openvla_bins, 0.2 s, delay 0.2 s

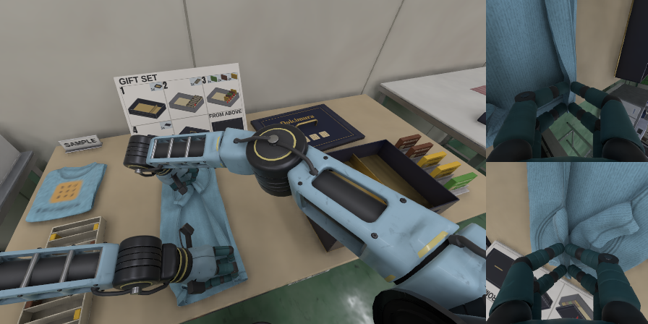R -180 49 658, 18 30 94, -77 63 -5, 0, tips 19 -11 128, 19 5 127, -19 8 128, -19 -7 128. L -33 250 483, 62 40 68, 73 -61 -31, 0, tips 18 11 128, 19 -5 126, -19 -7 128, -19 9 128. Base. Head -17 46. Camera 553, 0 -69 -72

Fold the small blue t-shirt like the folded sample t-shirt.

129 128 128 128 128 128 0 128 128 128 128 128 128 128 128 128 128 128 128 128 128 128 128 128 128 0 128 128 128 128 128 128 128 128 128 128 128 128 128 128 128 128 128
